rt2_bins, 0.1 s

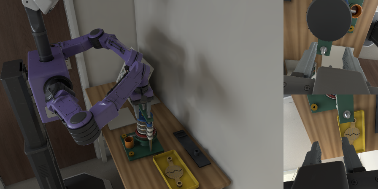R 395 -341 291, 0 0 -100, 100 -4 0, 42. L 433 -164 270, 0 0 -100, -100 5 0, 51. Base. Camera 94 -1236 974, 27 81 -52, 93 -36 -6

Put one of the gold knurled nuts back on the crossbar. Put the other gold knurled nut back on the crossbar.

0 117 135 117 128 128 128 141 111 133 124 128 128 128 115 128 128 128
